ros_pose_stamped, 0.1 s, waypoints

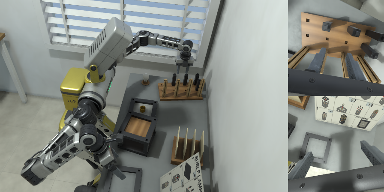R 249 -419 333, 50 0 -87, 43 -87 25, 110. L 500 423 177, 0 2 -100, 99 16 0, 47. Base. Camera 381 -923 1245, -7 71 -70, 99 14 5
right_pose: {position: {x: 0.2486, y: -0.4194, z: 0.3326}, orientation: {x: 0.933, y: 0.251, z: 0.251, w: 0.068}}
right_gripper: {position: 0.1100}
left_pose: {position: {x: 0.5004, y: 0.4227, z: 0.1773}, orientation: {x: -0.646, y: -0.763, z: -0.007, w: 0.007}}
left_gripper: {position: 0.0466}
base: {forward: 0.0000, left: 0.0000, turn_left: 0.000}

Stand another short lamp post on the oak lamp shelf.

right_pose: {position: {x: 0.2487, y: -0.4195, z: 0.3325}, orientation: {x: 0.933, y: 0.250, z: 0.251, w: 0.068}}
left_pose: {position: {x: 0.5384, y: 0.4778, z: 0.1516}, orientation: {x: -0.630, y: -0.776, z: 0.000, w: -0.002}}
base: {forward: -0.0001, left: -0.0002, turn_left: 0.000}
